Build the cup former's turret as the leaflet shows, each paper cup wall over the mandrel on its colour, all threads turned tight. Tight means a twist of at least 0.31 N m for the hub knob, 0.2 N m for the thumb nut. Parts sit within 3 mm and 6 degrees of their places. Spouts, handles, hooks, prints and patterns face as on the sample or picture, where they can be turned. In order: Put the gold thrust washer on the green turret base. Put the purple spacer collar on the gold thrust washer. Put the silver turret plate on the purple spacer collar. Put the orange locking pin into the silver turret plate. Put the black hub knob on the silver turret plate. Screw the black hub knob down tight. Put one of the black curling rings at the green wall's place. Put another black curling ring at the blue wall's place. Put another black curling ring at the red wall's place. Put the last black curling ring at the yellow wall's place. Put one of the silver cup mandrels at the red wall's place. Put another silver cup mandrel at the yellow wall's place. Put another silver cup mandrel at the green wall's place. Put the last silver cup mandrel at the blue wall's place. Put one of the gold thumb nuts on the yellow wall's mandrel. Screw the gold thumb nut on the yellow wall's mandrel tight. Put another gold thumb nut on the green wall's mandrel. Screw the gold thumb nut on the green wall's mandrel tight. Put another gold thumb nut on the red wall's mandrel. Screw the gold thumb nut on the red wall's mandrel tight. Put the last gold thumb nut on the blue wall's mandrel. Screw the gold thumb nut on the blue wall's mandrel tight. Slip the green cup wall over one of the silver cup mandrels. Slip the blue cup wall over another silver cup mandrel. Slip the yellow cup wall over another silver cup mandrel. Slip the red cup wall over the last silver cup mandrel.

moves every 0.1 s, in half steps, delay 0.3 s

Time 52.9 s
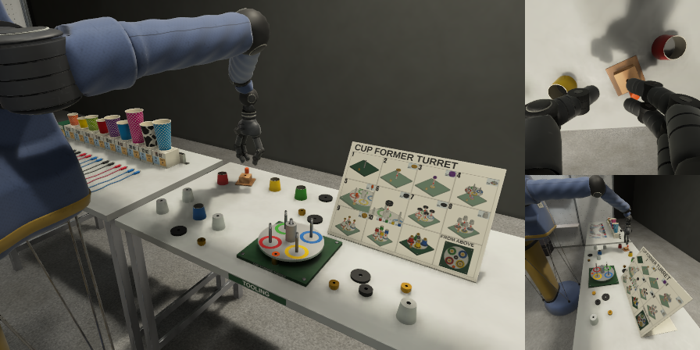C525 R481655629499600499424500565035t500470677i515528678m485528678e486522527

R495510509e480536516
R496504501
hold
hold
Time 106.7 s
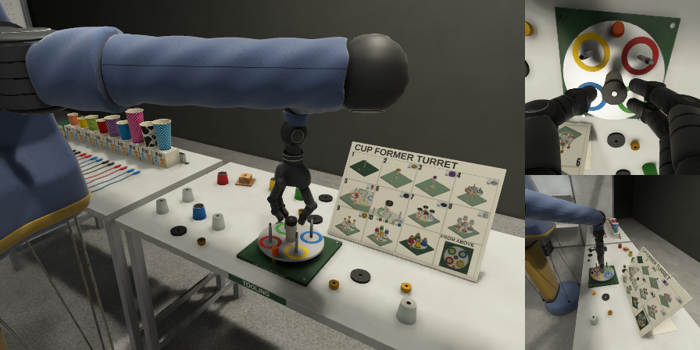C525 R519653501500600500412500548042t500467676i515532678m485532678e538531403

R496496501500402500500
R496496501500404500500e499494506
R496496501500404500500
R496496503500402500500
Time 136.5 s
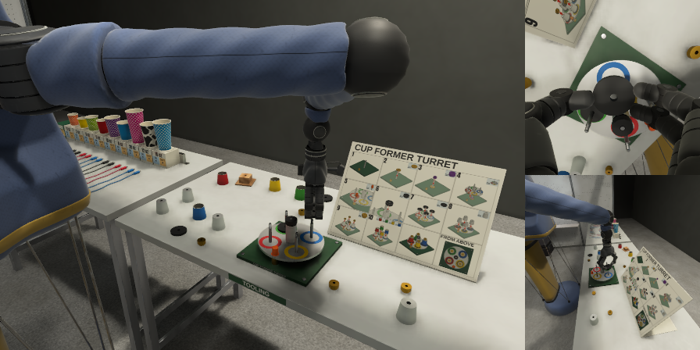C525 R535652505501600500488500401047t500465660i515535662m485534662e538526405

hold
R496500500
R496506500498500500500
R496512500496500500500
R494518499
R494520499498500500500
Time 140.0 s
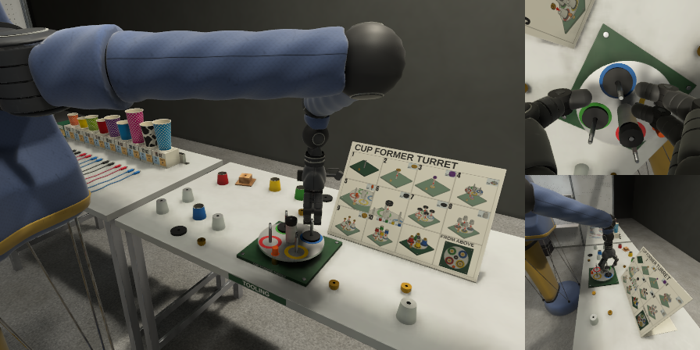C525 R536655508500600498484498401053t500462663i515537664m485537664e538527412

R526478600500532498500
R527474602502532498500e488486599
R529472602502534498500e480470608
R529472602502534498500e479482604
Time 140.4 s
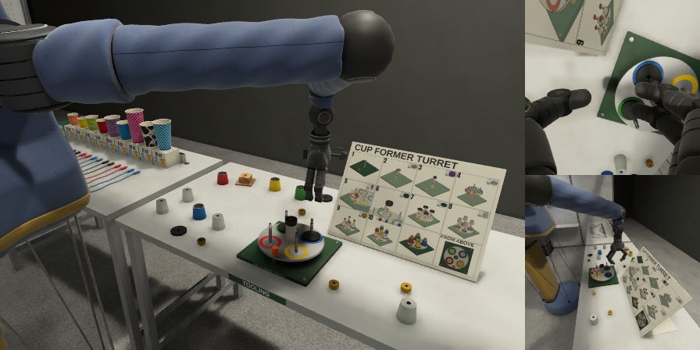C525 R542647527500600498465498406053t500461663i515537664m485537664e538523428

R527474604502532498500e475500606
R527480602502532498500
R528494598500532498500
R528506594500530498500
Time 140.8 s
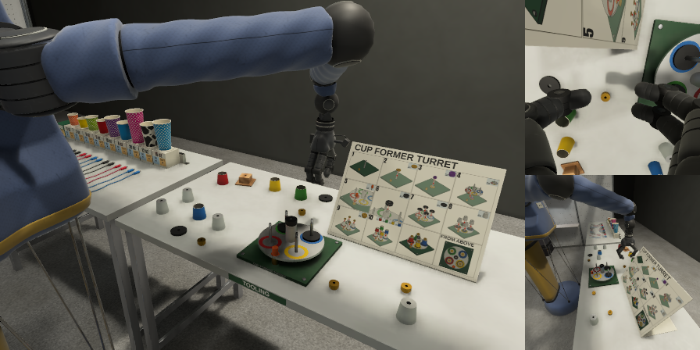C525 R548642549499600499443498418053t500461663i515537664m485537664e534519449

R524532586502526496500
R519558573502524496500
R515578558502520498500
R512592550502516498500
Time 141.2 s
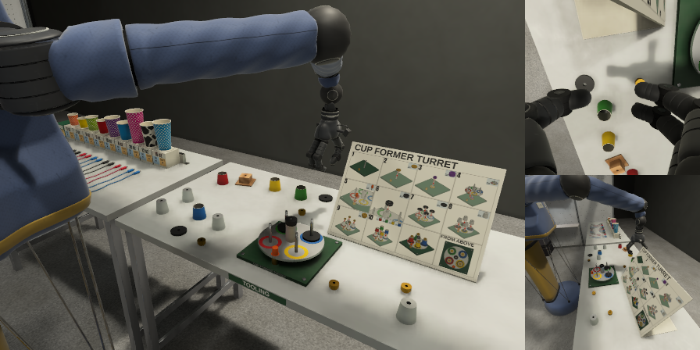C525 R555641570499600499425498433053t500461663i515537664m485537664e527522472

R509594539502512496500
R506584529500510496500
R504566519500506498500
R501544510502504498500
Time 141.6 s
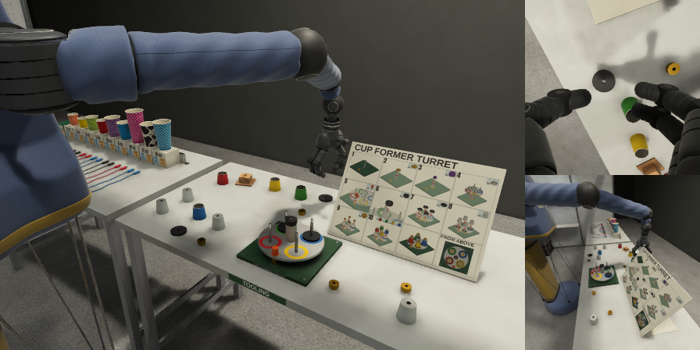C525 R559656585498600499416498446053t500461663i515537664m485537664e518535490

R500524502
R498508498
hold
hold
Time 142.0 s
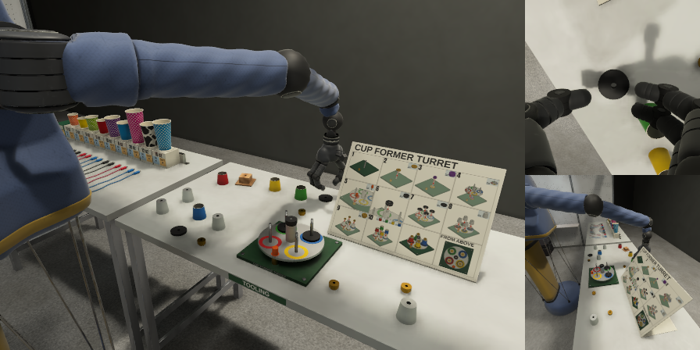C525 R561671590499600499413499451053t500461663i515537664m485537664e511546500

hold
R494504499
R492514499
R492528501
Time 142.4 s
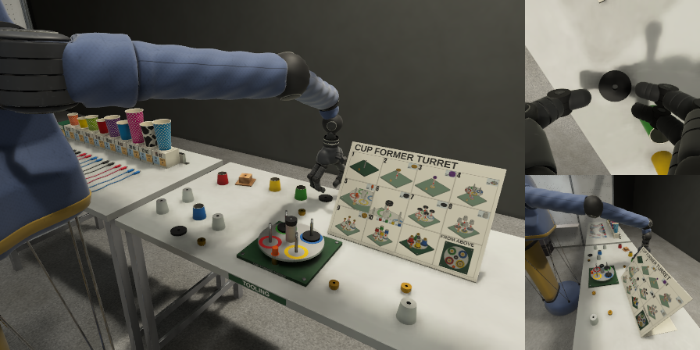C525 R561673590500600500413500451053t500461663i515537664m485537664e511547500

R492536501500500498500
R492536499
R494528497
R494516499
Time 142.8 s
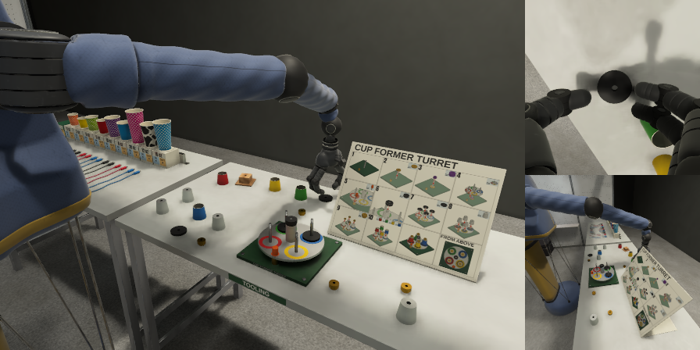C525 R560676590499600500413500451053t500461663i515537664m485537664e509550501

R496506498
hold
hold
hold
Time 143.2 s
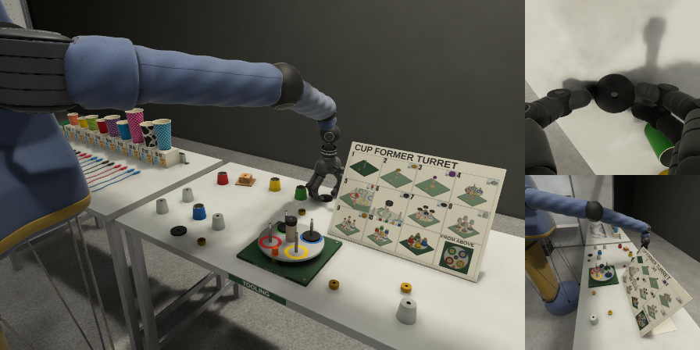C525 R560683591500600500413500451053t500461663i515537664m485537664e507555503

R496498498t500508496i500492496m500492496
Rt500501500i500499500m500499500
R494498497t500502499i500499500m500499500
R494498497t500498501i500502500m500502500
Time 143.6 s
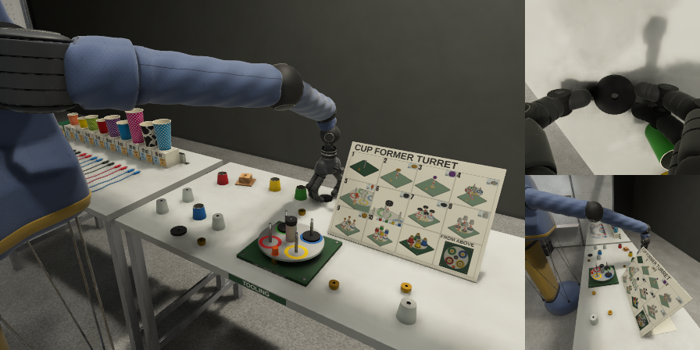C525 R560684590500600500413500451053t500461663i515537664m485537664e507555502

Rt500501500i500499498m500499498
Ri500499499m500499499
Rt500502499i500498498m500498498
hold
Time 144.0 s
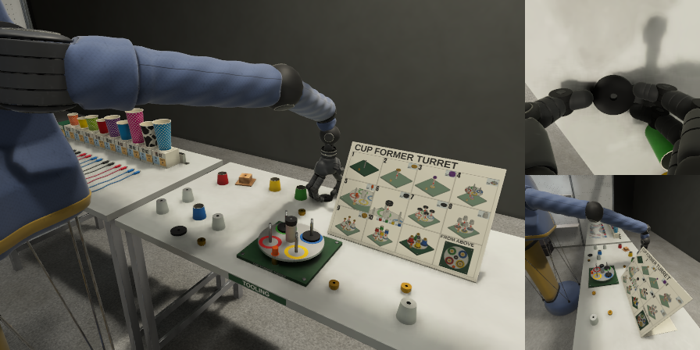C525 R560684591500600500413500451049t500464662i515535663m485534663e507555503

hold
Rt500502499i500499499m500499499
R496494498t500503497i500498498
R496492498m500498499
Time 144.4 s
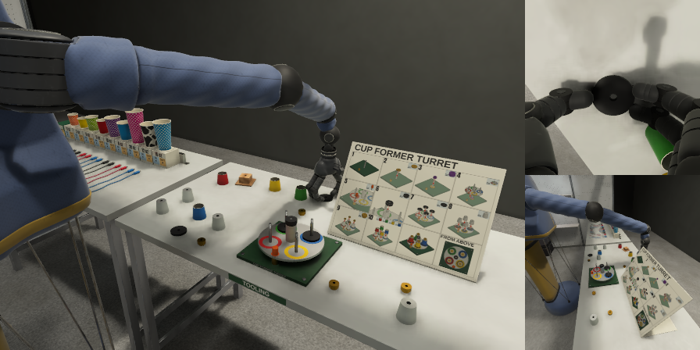C525 R560684591500600500413500451047t500464661i515533661m485533661e507555503

R496490498t500503497
R497488496m500497499
R495484495i500497500
R493480493498502500500
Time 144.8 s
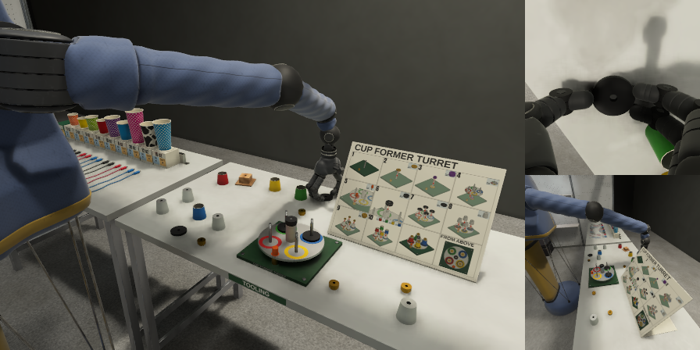C525 R560684591500600500413500451046t500465659i515534660m485533661e507555503

R488476486498504500500
R478470469500512500500e531478460
R468462450500520500500e549470428
R454458430500528500500e560474411
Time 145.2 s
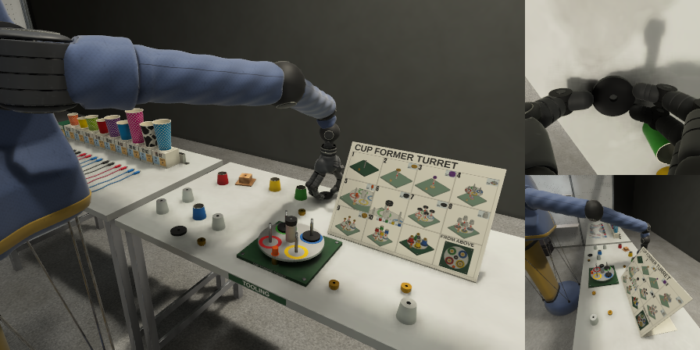C525 R559681590500600500413500451046t500465659i515533660m485533661e508553501

R446456417500534502500e559480399
R441458410500538502500e553486396
R439460412500540502500e543488399
R439462412500540502500
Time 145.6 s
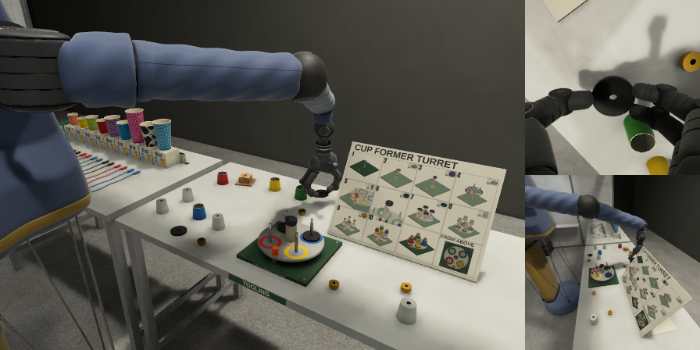C525 R552674579501600500406501466046t500465659i515533661m485533661e520546485

R439460412498538502500
R439462408498538504500
R439462410500540504500e521490412
R441462410498540502500e518468424
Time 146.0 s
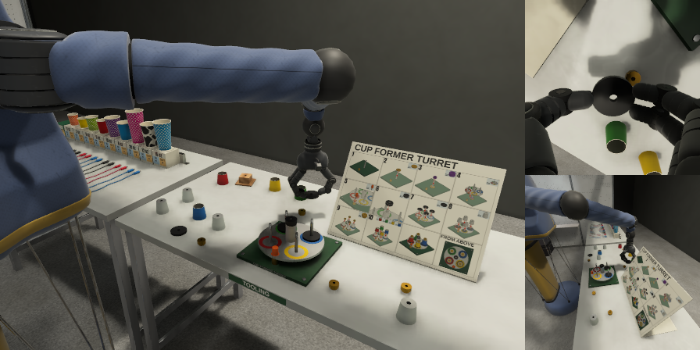C525 R540665560502600501400502495046t500465659i515533661m485533661e531542461

R439462410498538502500e513466429
R439464410498538502500e511466429
R441464412500538502500e509462429
R439476410498540504500e507482430
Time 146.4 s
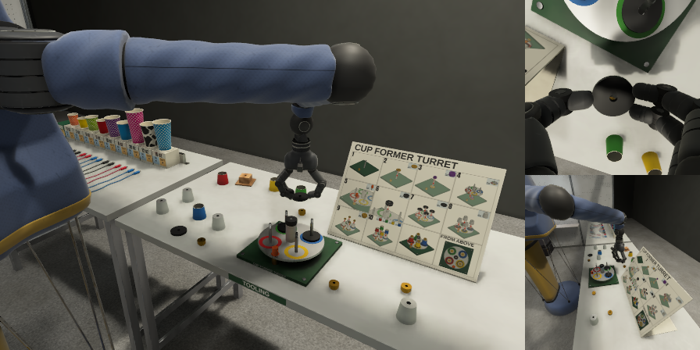C525 R527658541502600501403501523046t500465659i515533661m485533661e536537442

R439478408498540504500e504494424
R439484408498540502500e503502428
R440490414498538502500e500506434
R447496425498532502500e499508443
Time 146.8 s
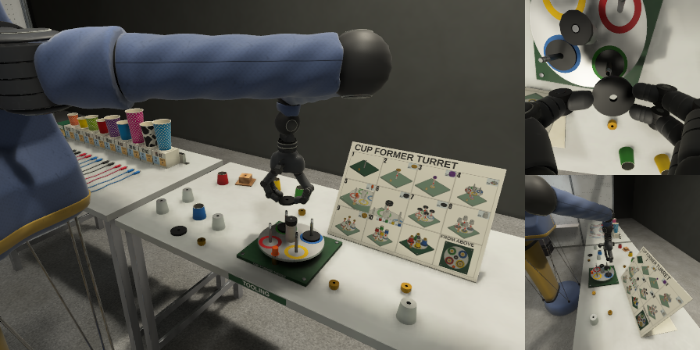C525 R515652522501600501413501550046t500465659i515533661m485533661e538531426

R457502438498526502500e498510453
R471504458498518502500
R483506478500510502500
R491504491
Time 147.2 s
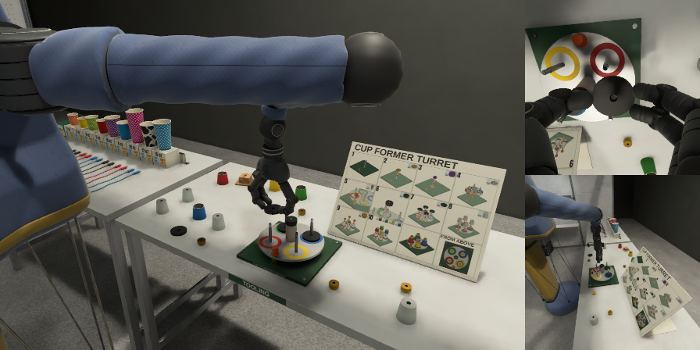C525 R504650505501600500429500570046t500465659i515533661m485533661e538531411

hold
R496496500498500500500
Rt500502500i500497498m500496498
hold
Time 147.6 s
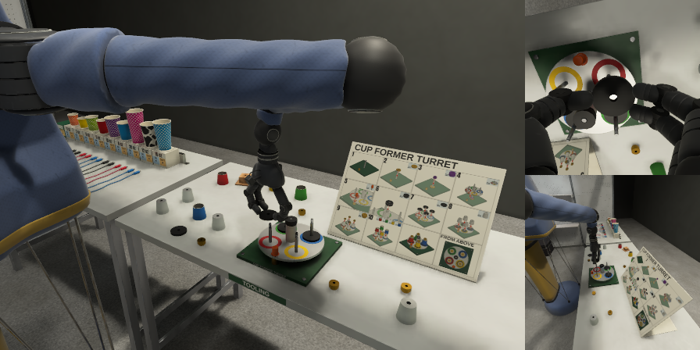C525 R501652500500600500433500575046t500465659i515533661m485533661e538532407

hold
R499500496
R501504494502500500500
R503510492504500502500t500504498i500497499
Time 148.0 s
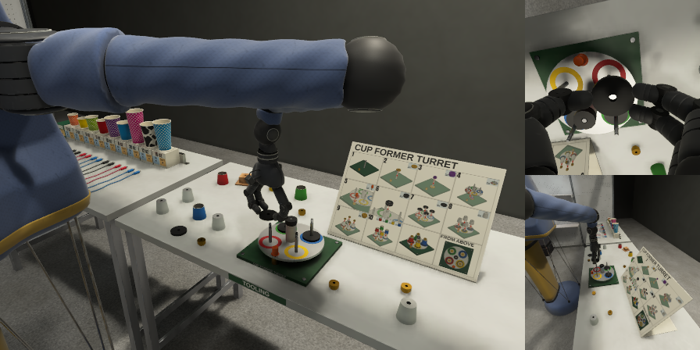C525 R501652500500600499433501575046t500464659i515533660m485533660e538532407

R503514490
R501516492502500502500t500505498i500496499m500496498
R499518496
R498518498
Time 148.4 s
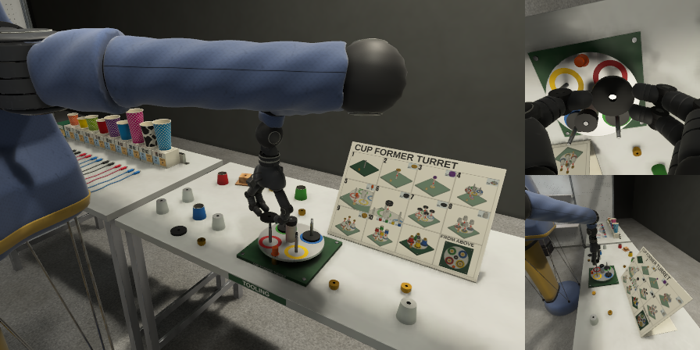C525 R502654499499600501433499575046t500464659i515533660m485532660e538533405

R498520500
R498526502
R498534500t500506499i500495499m500495498
R496542500e501512504
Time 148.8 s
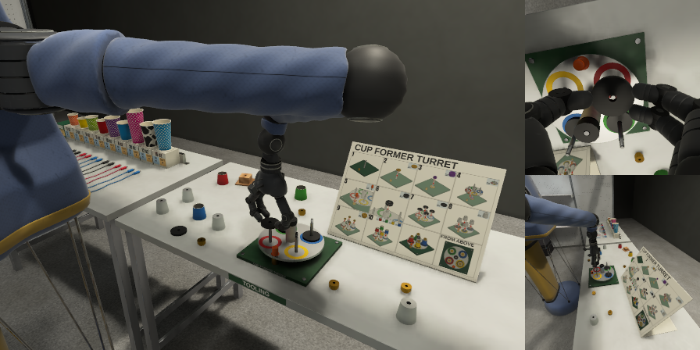C525 R502658498498600501433498575046t500464659i515533660m485532660e538535403

R496546500
R498542500
R498534498
R496522498
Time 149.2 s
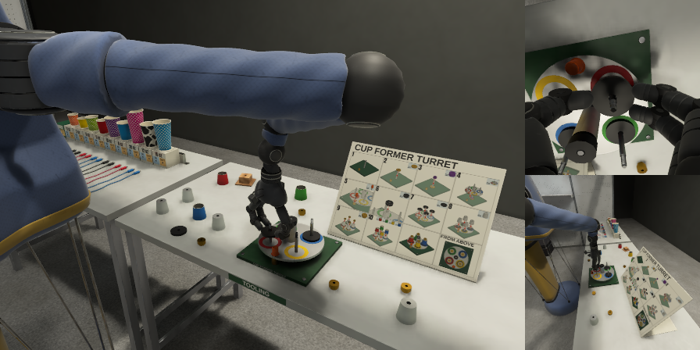C525 R502667499498600501433498575046t500464660i515533660m485533660e538538405

R496508500
R498500500
R498498500
hold
